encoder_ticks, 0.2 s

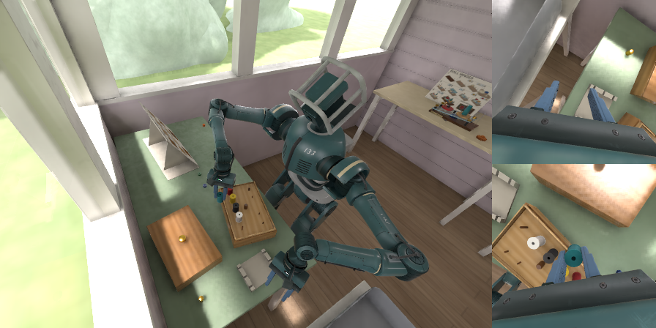R joints 102 29 -98 102 -86 75 26, 466 -54 161, 14 15 -98, 73 -68 0, 28. L joints 88 75 -84 115 -108 81 58, 468 370 159, 37 11 -92, 30 -95 1, 56. Torso joints 376. Base. Camera 723 483 949, -41 -58 -70, -86 51 8
3206,2379,930,3209,1075,2902,2341,28,3047,2904,1095,3357,823,2973,2711,56,376,0,0,2048

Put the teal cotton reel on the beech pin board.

3211,2298,928,3205,1071,2891,2418,0,3045,2904,1094,3357,821,2969,2712,56,378,0,0,2048
